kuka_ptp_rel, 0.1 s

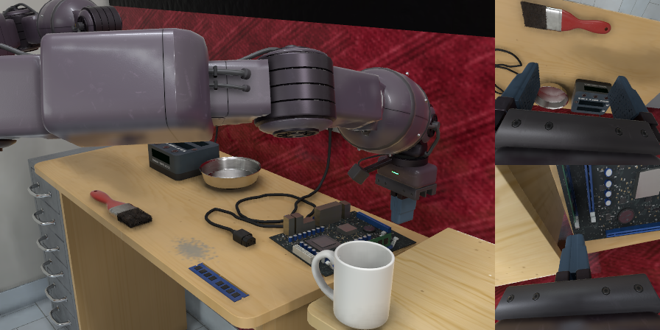R joints 114 62 -97 54 107 -71 21, 875 -379 66, -1 0 -100, 11 99 0, 0. L joints 108 73 -60 133 -84 95 -94, 565 149 218, 0 0 -100, 0 100 0, 94. Torso joints 85. Camera 104 -913 488, 58 74 -34, 78 -62 -2

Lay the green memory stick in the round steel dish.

R: PTP_REL {A1 0.06, A2 2.54, A3 -0.20, A4 5.27, A5 -1.04, A6 1.11, A7 2.71}
R: GRIP(24.0)
L: PTP_REL {A1 0.09, A2 -0.06, A3 0.01, A4 0.09, A5 0.04, A6 0.06, A7 0.17}
